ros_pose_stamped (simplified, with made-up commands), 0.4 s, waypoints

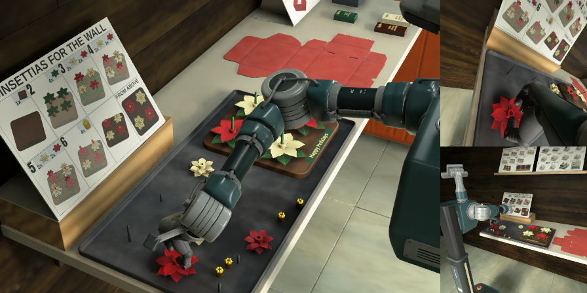R 518 100 33, 0 -1 -100, 87 -50 0, 14, tips 17 27 106, 17 68 107, 7 44 74, -10 40 66, -22 39 60. Base. Camera 32 806 955, 38 -71 -60, -88 -47 -1
pose: {position: {x: 0.5183, y: 0.1004, z: 0.0331}, orientation: {x: 0.865, y: 0.501, z: -0.002, w: 0.003}}
gripper: {position: 0.0143}
thumb: {thumb_x: 0.0173, thumb_y: 0.0266, thumb_z: 0.1063}
index: {index_x: 0.0174, index_y: 0.0677, index_z: 0.1074}
middle: {middle_x: 0.0066, middle_y: 0.0439, middle_z: 0.0738}
ring: {ring_x: -0.0100, ring_y: 0.0405, ring_z: 0.0663}
little: {little_x: -0.0216, little_y: 0.0387, little_z: 0.0595}
base: {forward: 0.0000, left: 0.0000, turn_left: 0.000}

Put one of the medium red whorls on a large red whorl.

pose: {position: {x: 0.5167, y: 0.0988, z: 0.0203}, orientation: {x: 0.867, y: 0.498, z: -0.002, w: 0.006}}
gripper: {position: 0.0144}
thumb: {thumb_x: 0.0170, thumb_y: 0.0259, thumb_z: 0.1061}
index: {index_x: 0.0170, index_y: 0.0683, index_z: 0.1074}
middle: {middle_x: 0.0066, middle_y: 0.0439, middle_z: 0.0739}
ring: {ring_x: -0.0100, ring_y: 0.0406, ring_z: 0.0661}
little: {little_x: -0.0215, little_y: 0.0387, little_z: 0.0597}
base: {forward: 0.0002, left: -0.0002, turn_left: 0.000}
